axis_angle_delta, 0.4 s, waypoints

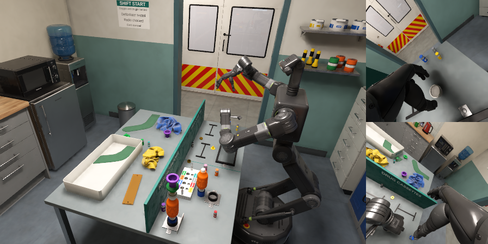R 418 -133 391, 0 0 -100, 100 0 0, 96, tips 15 -12 123, 21 106 124, 4 106 125, -13 107 122, -28 104 102. L 371 -120 63, 0 0 -100, -6 100 0, 66, tips 15 -6 124, 24 -87 125, 7 -87 126, -10 -40 66, -21 -39 60. Base. Camera 171 1434 1009, 29 -81 -50, -94 -35 3

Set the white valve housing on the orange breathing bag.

right position: 0.0 0.1 0.0; rotation: -0.36 0.93 -0.06 0.3
left position: -0.1 0.3 -0.3; rotation: 0.68 -0.28 0.68 0.3; gripper: 6.5; thumb: 0.0 -0.3 0.0; index: 0.0 0.2 0.0; middle: 0.0 0.2 0.0; ring: 0.0 -0.1 -0.1; little: 0.0 0.0 0.0
base: 0.0 0.0 0.0
